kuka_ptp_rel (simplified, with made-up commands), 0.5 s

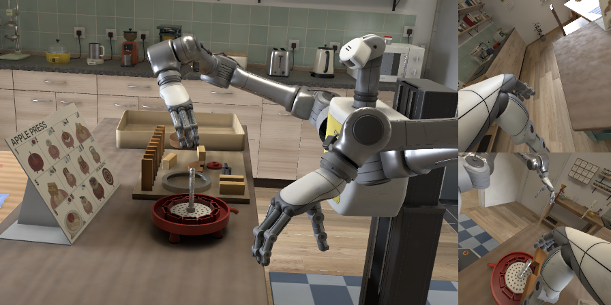R joints 97 42 -59 94 130 -76 -21, 536 44 248, -20 -3 -98, -20 98 2, 104, tips 9 -11 132, 25 110 134, 7 109 134, -11 120 128. L joints 75 146 -74 138 94 -51 38, 342 576 211, 0 0 -100, -94 -34 0, 104, tips 9 10 133, 25 -112 135, 6 -113 135, -11 -113 131. Torso joints 576. Camera 507 1340 625, -6 -95 -31, -100 4 6

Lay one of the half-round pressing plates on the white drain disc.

R: PTP_REL {A1 -1.70, A2 -7.58, A3 -3.02, A4 -2.33, A5 -4.14, A6 3.62, A7 -0.92}
R: GRIP(89.5)
L: PTP_REL {A1 -0.01, A2 0.03, A3 -0.12, A4 0.04, A5 -0.08, A6 0.10, A7 0.01}
